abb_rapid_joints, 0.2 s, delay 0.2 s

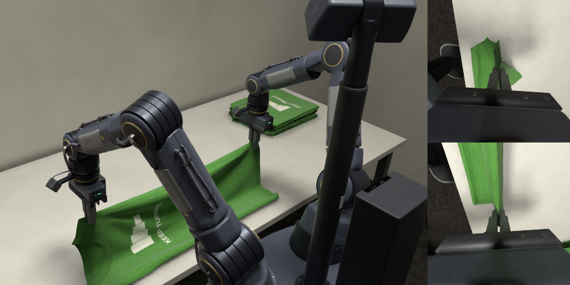R joints -2 23 -8 97 -19 59 -87, 464 -283 176, 0 0 -100, 100 1 0, 5. L joints 0 22 -13 97 -18 59 -93, 453 328 175, 0 0 -100, 100 2 0, 4. Torso joints 514. Base. Camera -462 745 961, 64 -59 -49, -66 -75 4
T_ROB_R: MoveAbsJ [-1.6,23.2,-7.9,96.9,-19.4,59.4,-86.7], vmax, fine, tool0;
T_ROB_R: g_MoveTo 4.7;
T_ROB_L: MoveAbsJ [0.4,21.6,-13.0,96.7,-17.6,59.0,-92.6], vmax, fine, tool0;
T_ROB_L: g_MoveTo 4.4;
Set_torso [514.1];
Set_base [0.0,0.0,0.0];

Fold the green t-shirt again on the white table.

T_ROB_R: MoveAbsJ [-3.0,15.4,-7.6,101.3,-19.9,63.4,-86.0], vmax, fine, tool0;
T_ROB_R: g_MoveTo 2.6;
T_ROB_L: MoveAbsJ [-1.2,13.8,-12.9,101.0,-18.9,62.9,-91.9], vmax, fine, tool0;
T_ROB_L: g_MoveTo 1.0;
Set_base [-0.1,0.0,0.0];
